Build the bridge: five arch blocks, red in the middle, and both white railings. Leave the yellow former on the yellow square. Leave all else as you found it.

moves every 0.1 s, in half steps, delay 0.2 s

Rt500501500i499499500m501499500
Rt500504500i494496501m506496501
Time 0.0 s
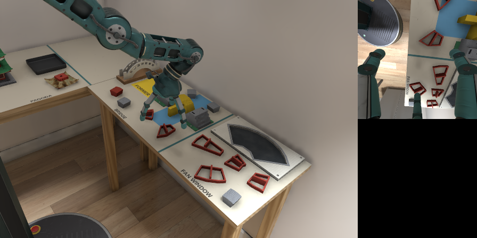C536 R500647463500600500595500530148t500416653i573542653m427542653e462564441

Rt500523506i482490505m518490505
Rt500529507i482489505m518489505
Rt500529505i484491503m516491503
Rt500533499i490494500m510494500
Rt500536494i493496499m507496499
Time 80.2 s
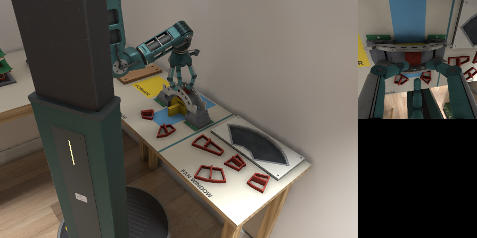C536 R515648518513598487517485403044t500470652i526515653m474515653e455605476

R588486464523496452500
R580488468521496454500
R562490475516496465500
R543494483510498475500
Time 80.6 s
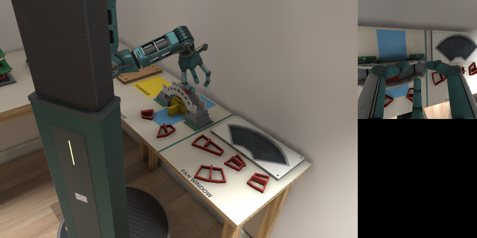C536 R532643512543590502516495401043t500471652i526515653m474515653e449605473

R523496490505500486500
hold
hold
hold
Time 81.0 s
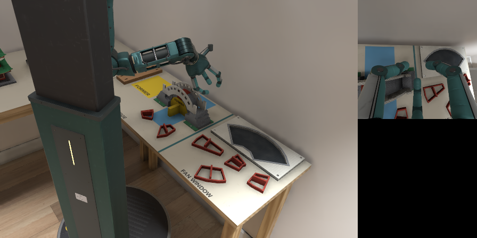C536 R543641508559580510517500401043t500471652i526515653m474515653e447605474

hold
hold
R500502502
hold
R500500502
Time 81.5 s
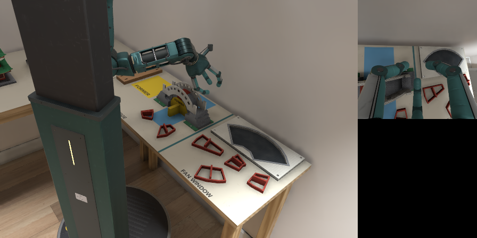C536 R543641508560580510517500401043t500471652i526515653m474515653e447605473

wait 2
B500500501
B496500508
B488500521
R498500500502498500500 B479499537
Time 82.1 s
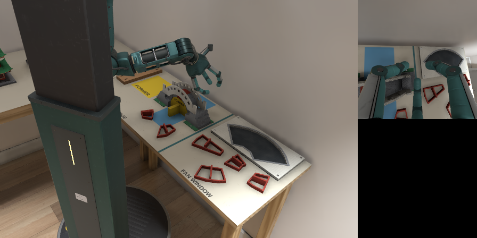C536 R543641508560580510517500401043t500471652i526515653m474515653e447605473

B471499551
B465498562
R498498496500500500500 B460497570
B457497577
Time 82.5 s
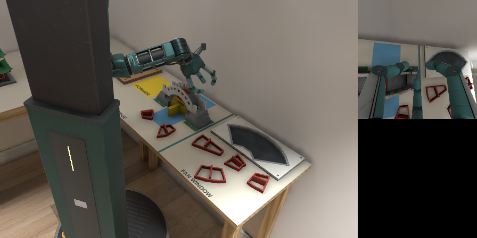C536 R535641511558580516527500404043t500471652i526515653m474515653e443605467

B456497577
B457497575
B459497571
B464498562
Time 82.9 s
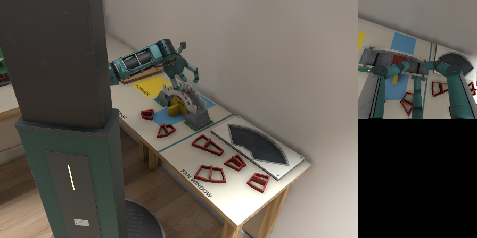C536 R517641511553580528546500411043t500471652i526515653m474515653e437605449

B470498551
B478499538
B487499524
R502502504
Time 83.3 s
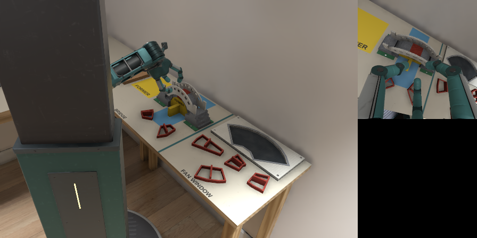C536 R502641508547580538562500421043t500471652i526515653m474515653e434605433

hold
hold
hold
hold
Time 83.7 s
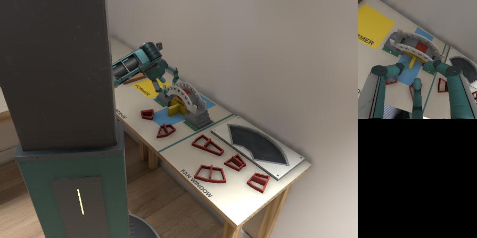C536 R499641508546580539565500424043t500471652i526515653m474515653e434605430

R500520496
R502544498
R502570500
R502582500
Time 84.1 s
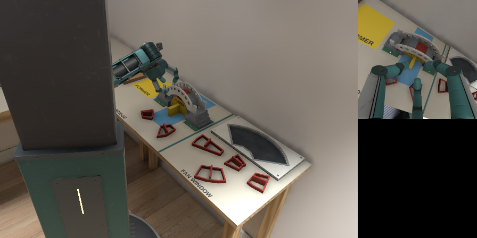C536 R499642508546580539565500424043t500471652i526515653m474515653e434605430

R502590498
R504586498
R508566503
R511546507
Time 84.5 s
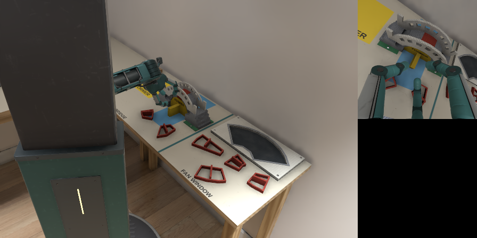C536 R499658508546580539565500424043t500471652i526515653m474515653e434605430

R509522507
hold
R500500500
hold
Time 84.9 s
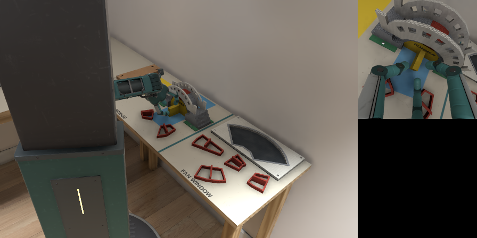C536 R501669509546580539565500424043t500471652i526515653m474515653e437605432

R500500500
hold
hold
hold
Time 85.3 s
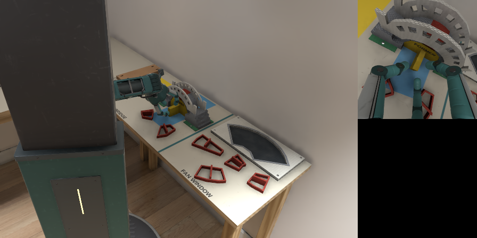C536 R501669509546580539565500424043t500471652i526515653m474515653e437605432

hold
R502498500
hold
hold
hold
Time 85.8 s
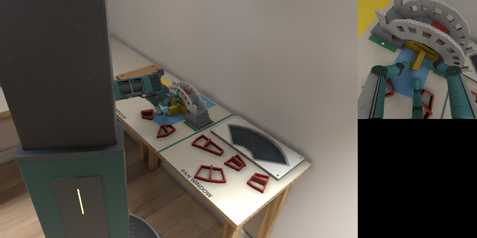C536 R501669509546580539565500424043t500471652i526515653m474515653e437605433

R507514508500502500500
R515528513
R519536517
R517534517
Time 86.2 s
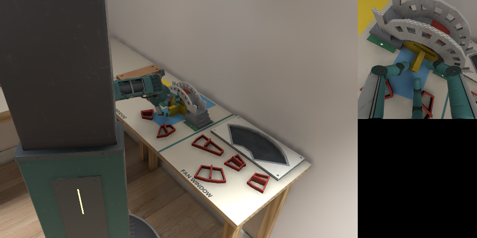C536 R502670510546580539564500423043t500471652i526515653m474515653e438605433

R511520511
hold
R498500498
hold
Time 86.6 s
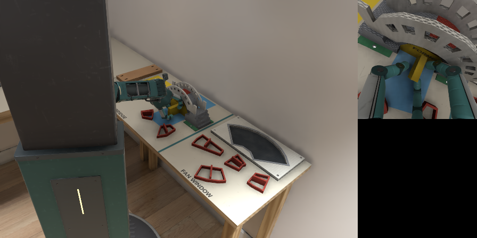C536 R505676512546580539564500423043t500471652i526515653m474515653e443605437

hold
hold
Rt500511503i490494501m510494501
hold
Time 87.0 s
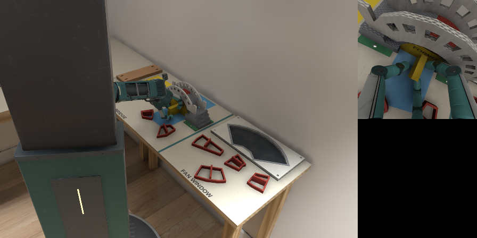C536 R505676512546580539564500423043t500471652i526515653m474515653e443605437

R500500500t500513500i490494499m510494499
Rt500513498i491495498
Rt500516496i489494496m505497498
Rt500521493i486492494m507496497
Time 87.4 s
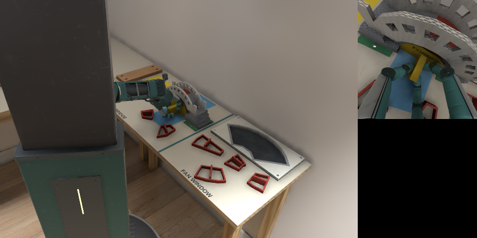C536 R505676512546580539564500423022t500481655i518510654m483510654e443605437

Rt500524489i484491492m509495496
Rt500528485i483490491m512493495
Rt500530482m514492493
Rm516491492
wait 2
R489500491
R479500481
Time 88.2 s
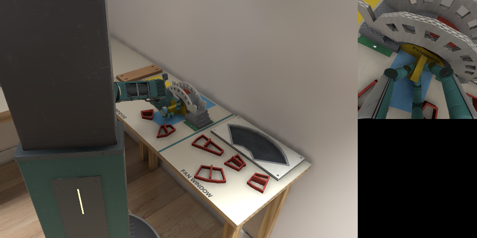C536 R505676512546580539564500423019t500484656i517510654m484509653e443605437

R472502476
R472502476
R472502476
R474502478
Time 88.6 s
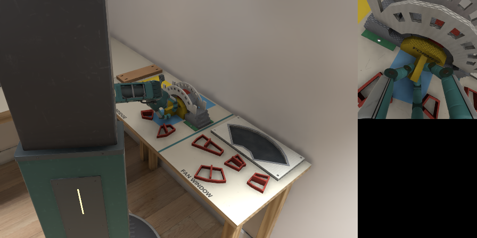C536 R501676509546580539564500423019t500484656i517510654m484509653e439605434

R479500481
R483496485
R489488491
R494480494
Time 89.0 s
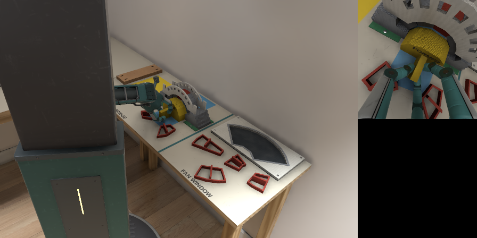C536 R496676505546580539564500423019t500484656i517510654m484509653e434605430

R494470494
R491464491
R485464487
R483470485
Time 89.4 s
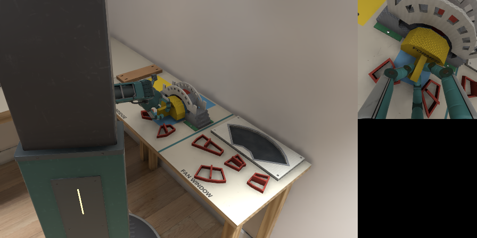C536 R494671503546580539564500423019t500484656i517510654m484509653e431604428

R487482491
R496494496
R500500500
hold
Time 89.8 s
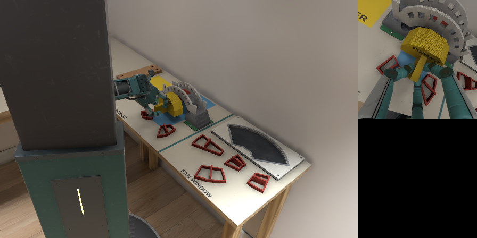C536 R492666501546580539564500423019t500484656i517510654m484509653e427604424

hold
hold
R485498515500498500500
R468498534500494500500
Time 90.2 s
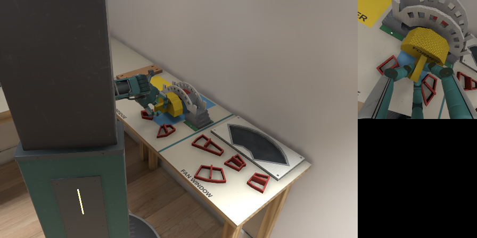C536 R492666501546580539564500423019t500484656i517510654m484509653e427604424

R448498558502490500500
R435498573502488500500
R426498584502486500500
R420498588502484500500
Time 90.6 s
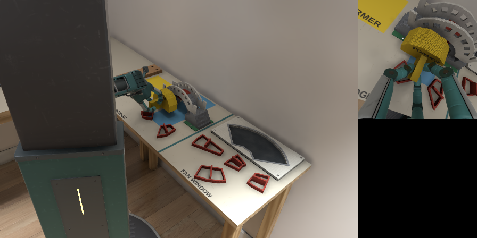C536 R484666509544580541568500426019t500484656i517510654m484509653e429604423

R420496590502484502500
R424496592502484502500
R443498596502482502500
R467502603502480500500
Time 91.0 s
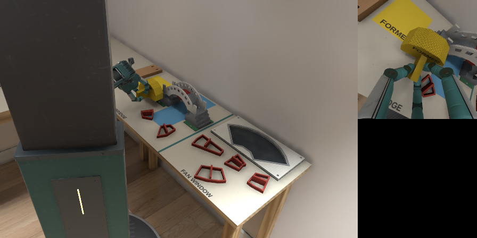C536 R468665527540579546575501434019t500484656i517510654m484509653e436605428

R507502602502480502500
R541504593500482502500
R564506582500484502500
R569510569500486500500
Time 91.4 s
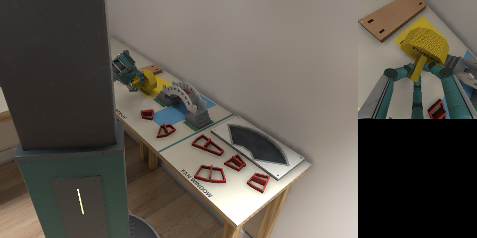C536 R464666548533579552583502444019t500484656i517510654m484509653e441604444

R556524550500488500500
R536536531
R517542511
R506534502
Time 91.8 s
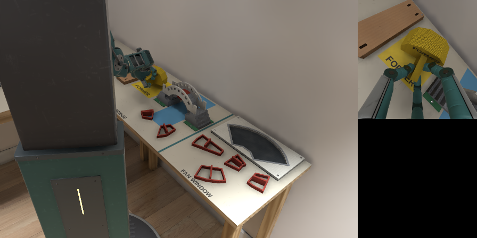C536 R477670561528579554588502452019t500484656i517510654m484509653e451598464

R500522498
hold
hold
hold
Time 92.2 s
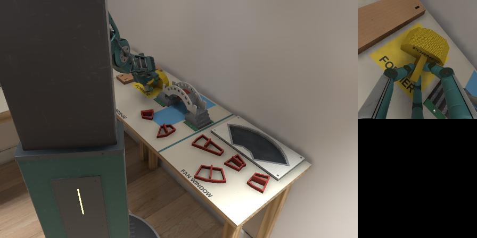C536 R478676562528579554588502452019t500484656i517510654m484509653e455594472

Rt500504498i498499499m501499499
Rt500499500i499500500m501500500
R500498500i501500500m499500500
Rt500500499i501501500m499501500
Rt500500499i502501500m498501500
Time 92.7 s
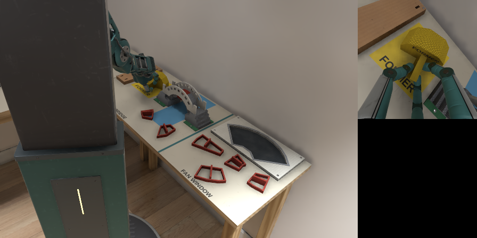C536 R478676562528579554588502452022t500481656i517510654m483510654e455594472

Rt500499499i503502500m497502500
Rt500492498i507504499m493504499
Rt500487496i510506498m489506499
Rt500489497i509505498m490506499
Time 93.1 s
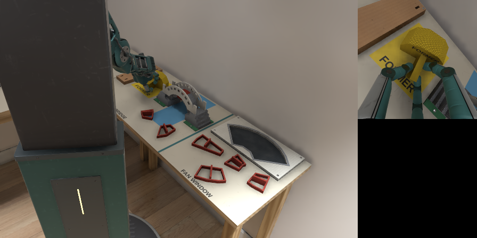C536 R478675562528579554588502452027t500480655i520511654m481511654e455594472

Rt500495499i504503499m495503500
R500500500500498500500i500500501m499500500
Rt500501500i499499500m502499500
Rt500501500
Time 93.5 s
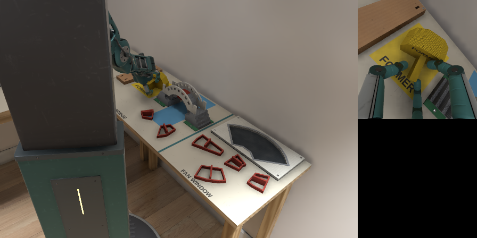C536 R478675562528579554588502452048t500468652i528516652m472516653e455594472

hold
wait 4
R498492496
R493478490
R491466483
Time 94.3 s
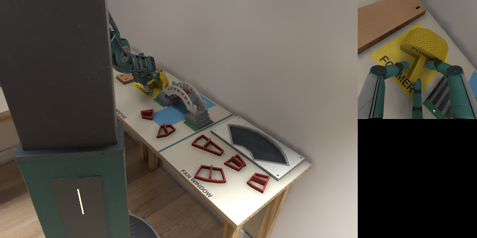C536 R478675562528579555588502453045t500469652i527516652m473515652e455594472

R491456481
R490446479
R491434481
R491424483
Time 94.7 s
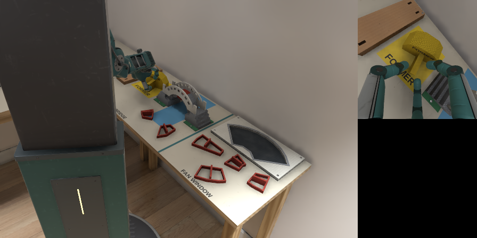C536 R476668559528579554588502453045t500469652i527516652m473515652e452598464

R491420483
R493428484
R495444488
R498464494
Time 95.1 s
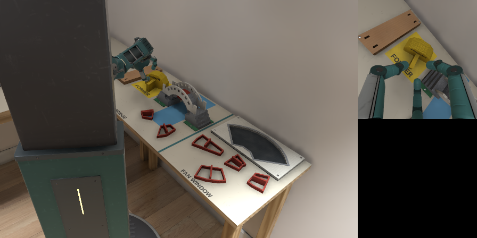C536 R474653555528579554588502453045t500469652i527516652m473515652e448601456

R500484498
hold
R500500502
hold
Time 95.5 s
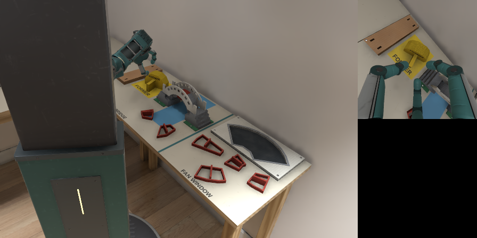C536 R474646553528579554588502453045t500469652i527516652m473515652e447602453

hold
hold
hold
hold
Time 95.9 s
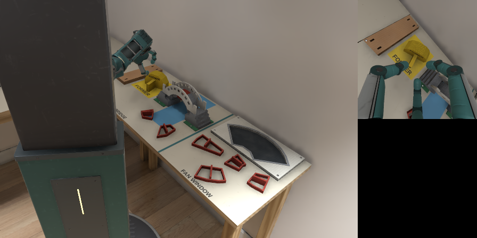C536 R474646554528579554588502453045t500469652i527516652m473515652e447602454

hold
hold
hold
hold
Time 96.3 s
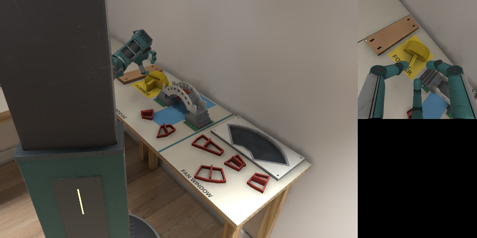C536 R474646554528579555588502453045t500469652i527516652m473515652e447602454

done
